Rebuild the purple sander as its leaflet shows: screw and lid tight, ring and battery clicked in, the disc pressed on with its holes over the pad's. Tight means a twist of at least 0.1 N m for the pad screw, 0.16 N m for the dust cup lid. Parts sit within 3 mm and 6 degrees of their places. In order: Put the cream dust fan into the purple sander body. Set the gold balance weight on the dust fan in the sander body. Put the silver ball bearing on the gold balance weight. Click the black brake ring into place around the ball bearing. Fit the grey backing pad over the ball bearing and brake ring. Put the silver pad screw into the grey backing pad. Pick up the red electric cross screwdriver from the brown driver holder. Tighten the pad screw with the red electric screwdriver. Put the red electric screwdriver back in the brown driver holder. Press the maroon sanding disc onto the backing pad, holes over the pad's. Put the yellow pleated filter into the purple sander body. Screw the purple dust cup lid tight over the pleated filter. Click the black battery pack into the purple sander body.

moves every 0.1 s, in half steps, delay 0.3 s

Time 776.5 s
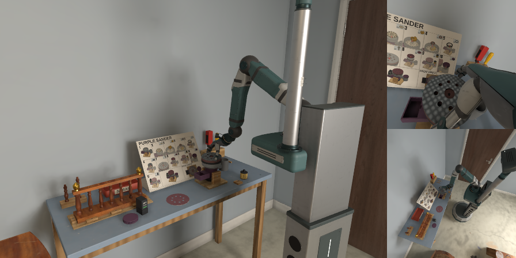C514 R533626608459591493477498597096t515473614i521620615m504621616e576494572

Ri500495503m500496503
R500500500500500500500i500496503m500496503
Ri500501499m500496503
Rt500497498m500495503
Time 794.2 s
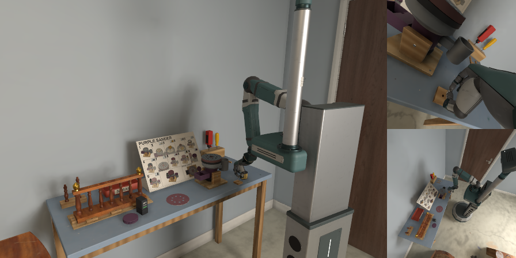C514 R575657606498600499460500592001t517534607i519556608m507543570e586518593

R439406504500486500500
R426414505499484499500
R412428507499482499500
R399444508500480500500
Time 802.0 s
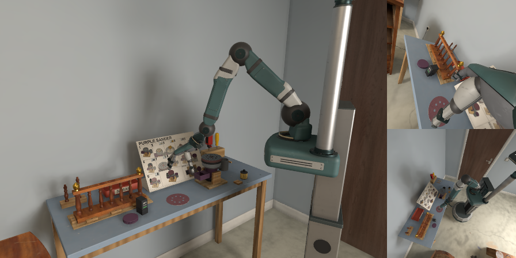C514 R491616529495600495403497524096t515488623i521604625m504606625e556483525

B500500537
B500500526
B500500514
R500498503 B502500505
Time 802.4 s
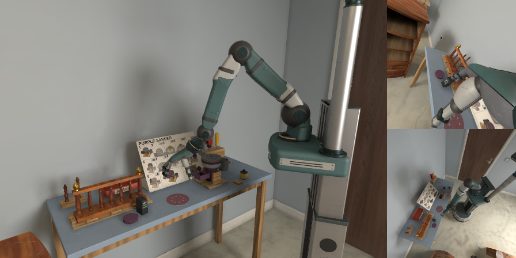C514 R489616508496600495400497509096t515488623i521604625m504606625e554483513

B510500500
B522500499
B534500499
B545500499
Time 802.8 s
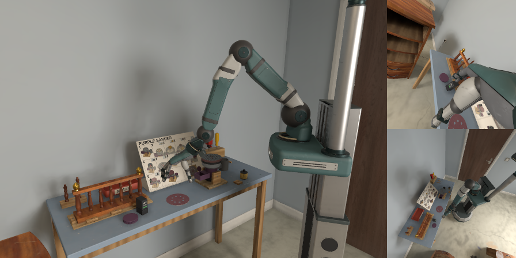C514 R489615503496600495400497505096t515488623i521604625m504606625e554483509

B554500500
B561500500
B566500500
B568500500
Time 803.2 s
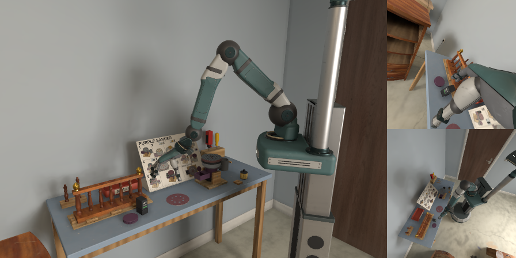C514 R474615507496600495400497505096t515488623i521604625m504606625e541483512

B568500500
B564500500
B559500500
B551500500
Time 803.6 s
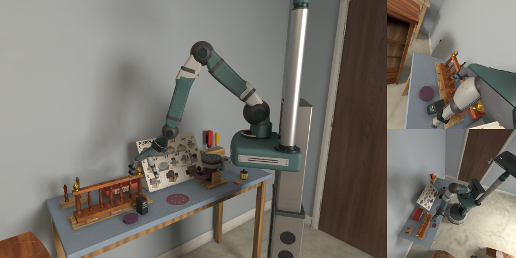C514 R447616514496600495400497505096t515488623i521604625m504606625e516483519

B542500500
B531500499
B519500500
hold
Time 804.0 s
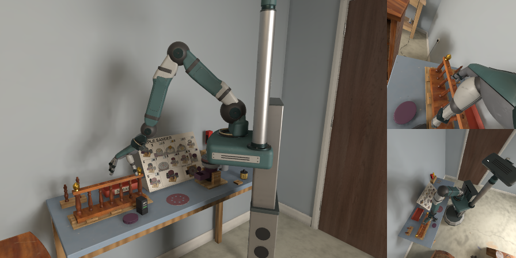C514 R424616520497600495400497505096t515488623i521604625m504606625e491483525

hold
hold
hold
hold
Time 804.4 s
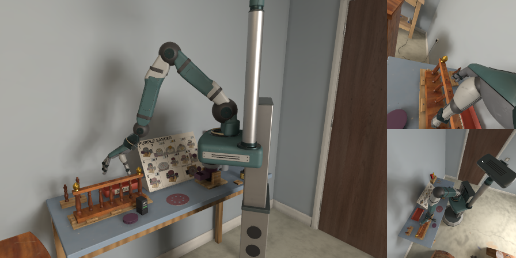C514 R418616522497600495400497505096t515488623i521604625m504606625e483483528

R507486523499506501500t500508501i500492500m500491500
R520472549499514501500t500511501i500489500m500488500
R532462577496524501500t500515501i500488500m500488500
R538462593494530503500t500513500i500490500m500488500
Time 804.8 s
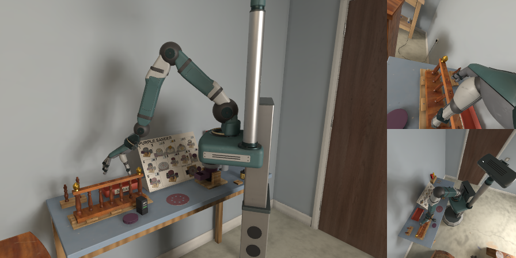C514 R418615522496600495400497505096t515488623i521603625m504606625e483483527

R540462601496532504500t500505500i500495500m500495500
R544464606496534504500t500505500i500496500m500495500
R547468606494536505500i500499500m500499500
R548470607494538505500t500504500
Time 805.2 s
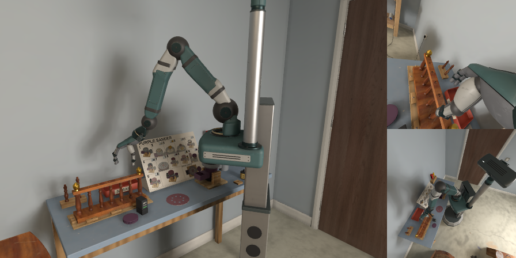C514 R424608538493599492403495523068t516505624i521588626m504590625e490477534

R550472609494538505500t500501500i500499500m500499500
R553472609494540505500t500501500i500498500m500498500
R554474607494540508500t500499500i500499500
R556476606494540508500
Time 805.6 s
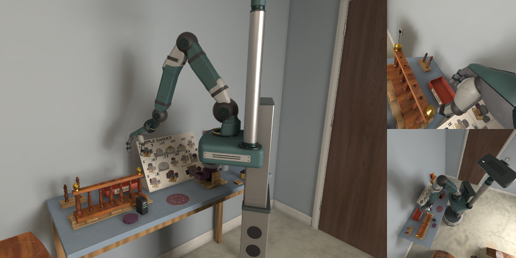C514 R433601559487599490412493548063t516509624i521586625m504588625e499471542

R558478606495540510500m500499500
R560478605495542510500
R564478604495542510500
R566478602495542510500
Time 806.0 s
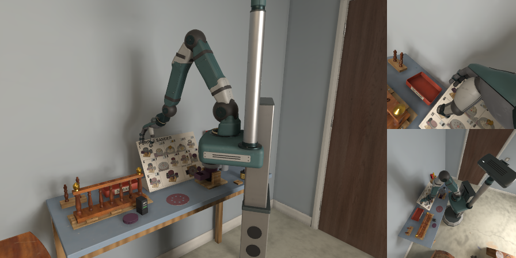C514 R444596579478597490430492571062t516508624i521585625m504586625e508468548

R567480601497542511500
R569482600497540511500
R571484600498540513500
R574484597498540513500
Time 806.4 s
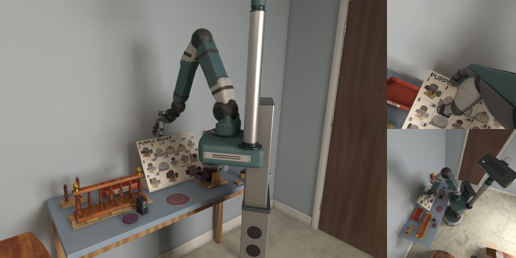C514 R456591600469595494455491589062t516508624i521585625m504586625e516466552

R576484596498540513500
R577484594498538513500
R579486593501538513500
R580488592501538513500
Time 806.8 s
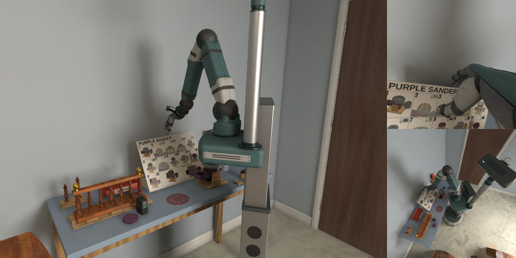C514 R469587620459591502483490598062t516508624i521585625m504586625e522466557

R580490592501536513500
R581492589501534513500
R583492589502534514500
R585494588502534514500
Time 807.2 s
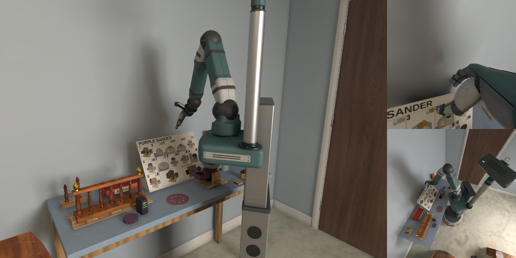C514 R484584638452587513510491599062t516508624i521585625m504586625e527467562

R585496585504532513500
R585498585504530513500
R585502585504530513500
R586506584504528513500
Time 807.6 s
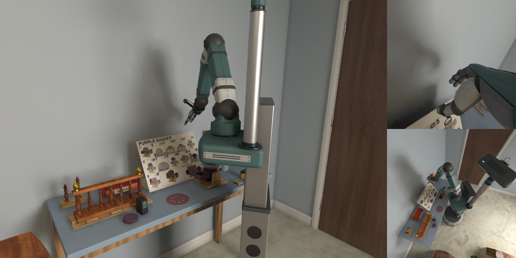C514 R499582657448582525534493594062t516508624i521585625m504586625e531469568

R588512582504526510500
R587518581504526510500
R585526579504524510500
R583536576505522509500
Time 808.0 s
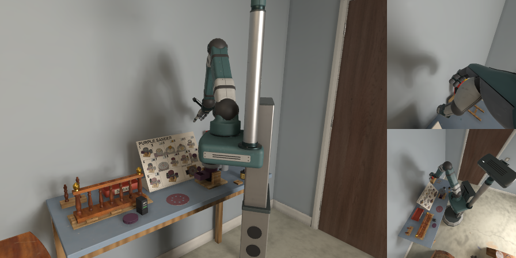C514 R516583674448576538553495585062t516508624i521585625m504586625e536474577

R579550572505520509500
R572566564505518509500
R560584551505516509500
R546596539504512507500
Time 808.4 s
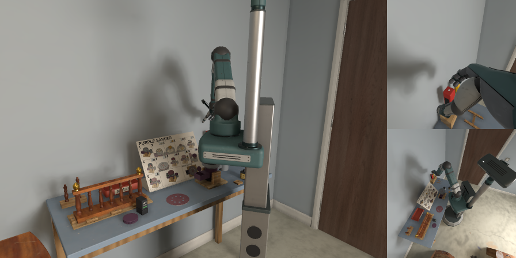C514 R532588691449572548566497575062t516508624i521585625m504586625e542482588

R529594523503508506500
R516580512504506504500
R508548503
R504518499
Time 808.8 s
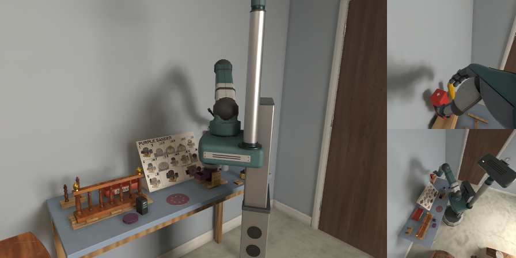C514 R543605701450568554573500568062t516508624i521585625m504586625e546498600

hold
hold
R491512511
R482524519500498500500
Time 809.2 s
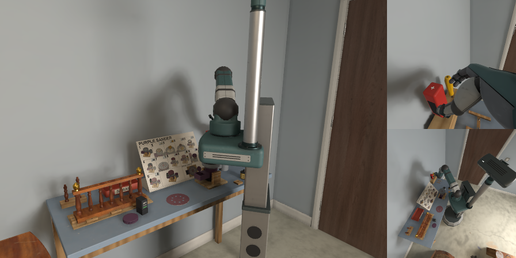C514 R544614702450566556575500566062t516508624i521585625m504586625e547507605

R478532523500496500500
R478528523500496500500
R481524520
R482520516500498500500
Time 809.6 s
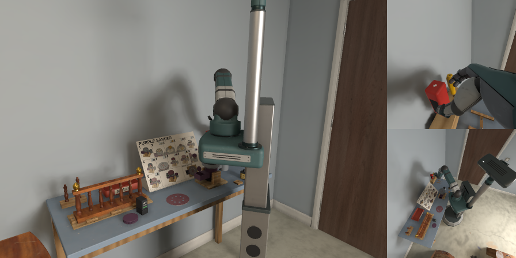C514 R542617704449566556574500567062t516508624i521585625m504586625e547510607

R487518515500498500500
R488516514500498500500
R493510507
hold
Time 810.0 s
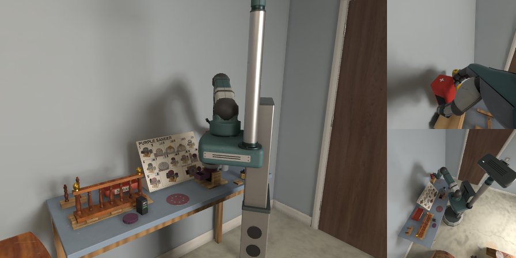C514 R538622708448566554572500569062t516508624i521585625m504586625e545516609

hold
Rt500505500i500495500m500495500
hold
Ri500495500m500495500
Rt499504500i500495500m500495500
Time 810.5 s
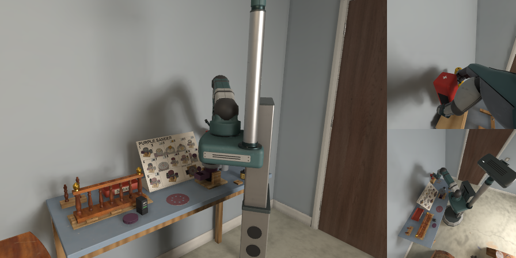C514 R536624710448566554572500570062t516508624i521585625m504585625e544519610

Rt499504500i500495500m500495500
Rt500504500i500495500m500495500
Rt500504500i500495500m500495500
Rt500504500i500495500m500495500
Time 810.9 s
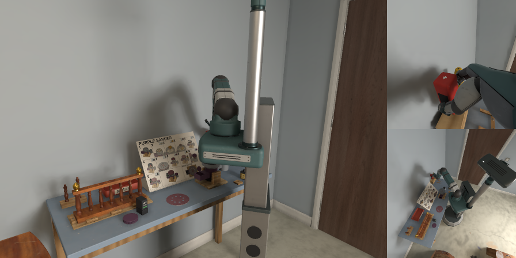C514 R536624710448566554572500570049t515514625i521578625m504578625e544519610

Rt500504500i501500500m500495500
Rt500499500i500501500m500498500
Rt501515497i500489497m500496498
Rt503531491i499479494m500491496
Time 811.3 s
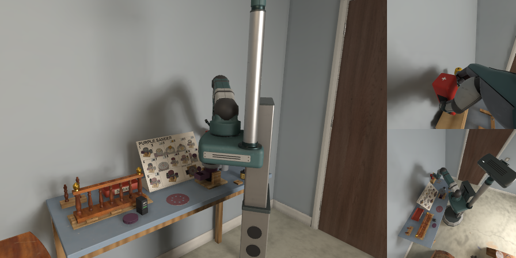C514 R536624710448566554572500570040t515518625i521574626m504572626e544519610

Rt504541485i499473491m500486495
hold
Rt504540485i499473491m501486495
hold
hold
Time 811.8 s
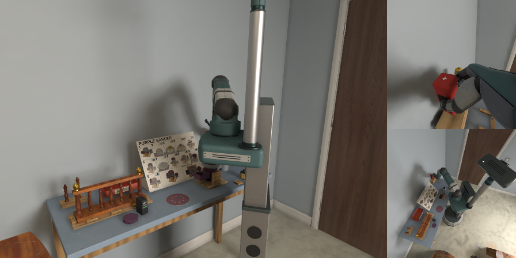C514 R536624710448566554572500570036t515521624i521571625m504571625e544519610

hold
R500492500
R500482500
R501466501
R500452500
R501442499
R500440500
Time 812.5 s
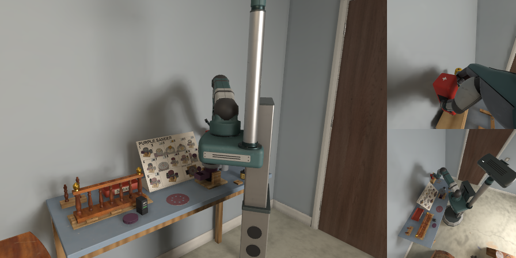C514 R536623710448566554572500570036t515521624i520571625m504571625e544518610

R500438500
R500442500
R500450500
R499464499
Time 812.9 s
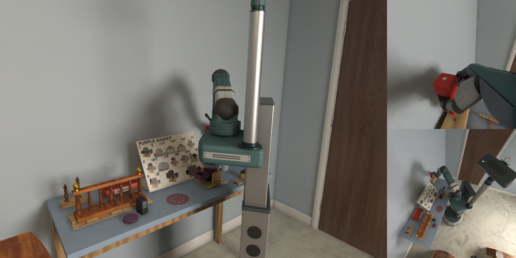C514 R536612710448566554572500570036t515521624i520571625m504571625e544509607

R499480499
hold
R500498500
hold
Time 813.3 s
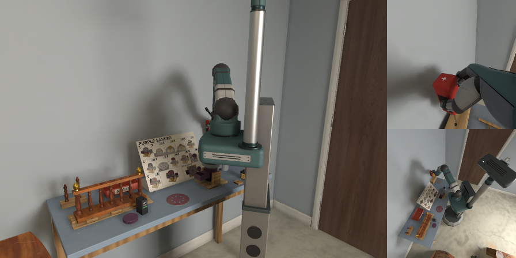C514 R536602710448566554572500570036t514521624i520571625m504571625e544502603

hold
B494500505
B484500513
B471499523
R504496496 B460499532
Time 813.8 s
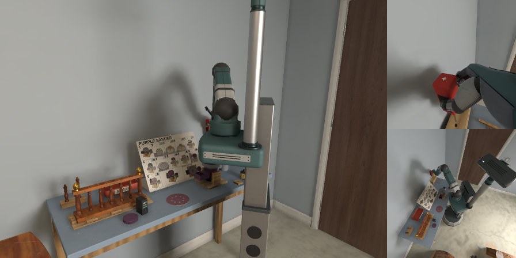C514 R536601710448566554572500570036t514521624i520571625m504571625e544502603

B451498540
B443498546
R500498500 B437497550
B433497553
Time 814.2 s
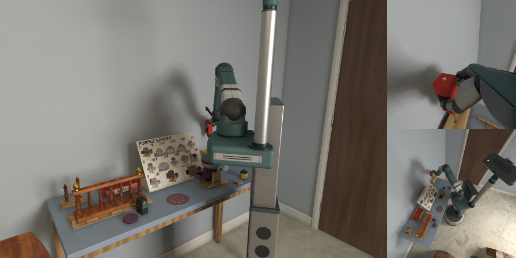C514 R535601706444566551568500574036t514521624i520571625m504571625e550502600

R501498499 B432496555
R499498499 B432496554
B435497551
B439497546
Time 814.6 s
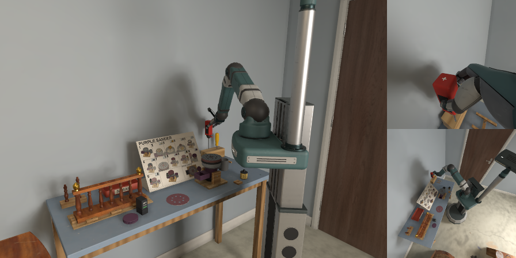C514 R535601696438566542556500583036t514521624i520571625m504571625e564502593

B446498542
B456498535
R497500500 B466499527
R497500500 B477499518
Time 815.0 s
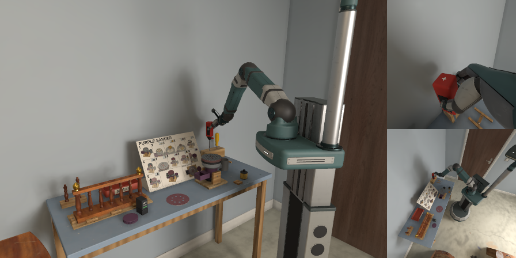C514 R536601686432566532543500590036t514521624i520571625m504571625e580502588

R501498501 B489499508
R500498500
hold
hold
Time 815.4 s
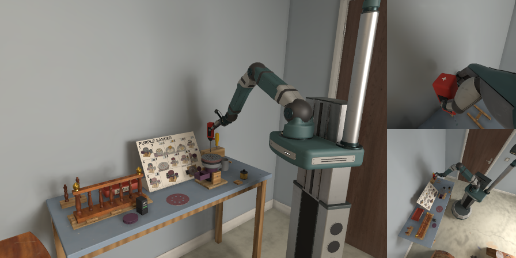C514 R538601680429566526535500594036t514521624i520571625m504571625e590502587

hold
Rt506540484m500485495
hold
hold
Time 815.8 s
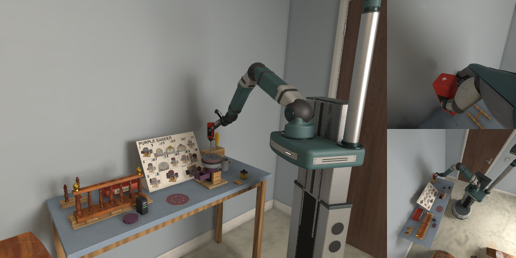C514 R537601680430566526535500594036t514521624i520571625m504571625e590502587

hold
hold
R499474484 B500500500
R499452466500498500500
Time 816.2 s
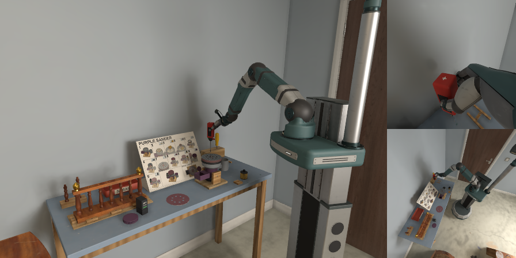C514 R537601680429566526535500594035t515521624i520572625m504571625e590502587

R499440439500496500500
R497444419500494500500
R495452408500492500500
R493460403497492500500
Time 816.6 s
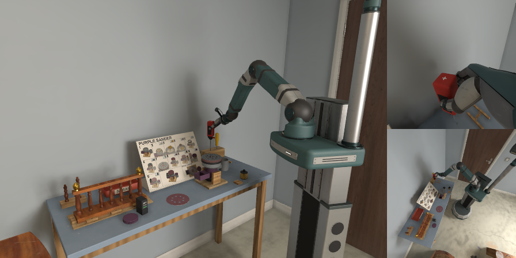C514 R537597677429566526534500594035t515521624i520572625m504571625e591497584

R492466399497492500500
R494470398499490501500
R492474396500490500500
R491476398500488500500
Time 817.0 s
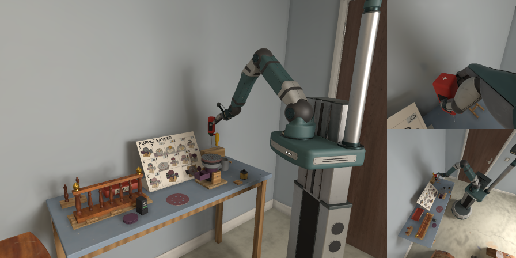C514 R537587659428566522530500595035t515521624i520572625m504571625e593484573

R492480396497488500500
R492482396497488500500
R491486395499486501500
R491492398500486500500
